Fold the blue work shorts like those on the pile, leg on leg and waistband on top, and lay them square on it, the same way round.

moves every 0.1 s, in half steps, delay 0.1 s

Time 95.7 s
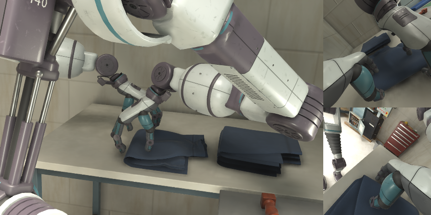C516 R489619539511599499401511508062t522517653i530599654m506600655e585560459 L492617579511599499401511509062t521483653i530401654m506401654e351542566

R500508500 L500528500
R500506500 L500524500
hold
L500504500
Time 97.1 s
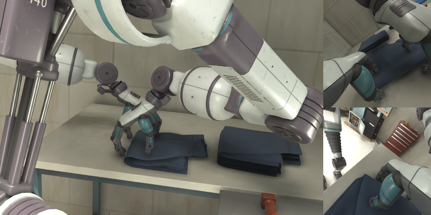C516 R489622539511599499401511508063t522516653i530599654m506600655e584561458 L492623579511599499401511508062t521483653i530401654m506401654e352545565

R501508502t500501500 Li501500500
Ri500501500 L500506500m500499500
hold
R503506501501500497500i500502500
Ri500503501 Lm499499500
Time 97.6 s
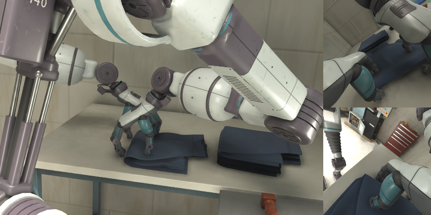C516 R489623539510600499401510508062t521516653i530598654m506599654e584562458 L492623579511599499401511508062t521484653i530401654m506401655e353545565

Li500499500
Lt501500500
Lt501499501
Li499500501
Rt499501500i500503500
hold
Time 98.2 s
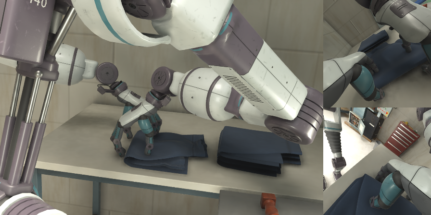C516 R489622539510599499401510508062t521516653i530598655m506599654e584562458 L492623579511599499401511508062t521483654i530400655m505401654e353545565

Rt500502500i500499500m500498500 Lt501498500i500502500m500501500
R503506501t500505500i500495500m500495500 L503508501t500495499i500505499m500505500
R507506500500500500500 L506506501500500500500i500506499
R510506501t500505500m500495500 L507506500i500506499m500505500
R510506501t500504500i500495500m500495500 L507506500t500496500i500505500m500505500
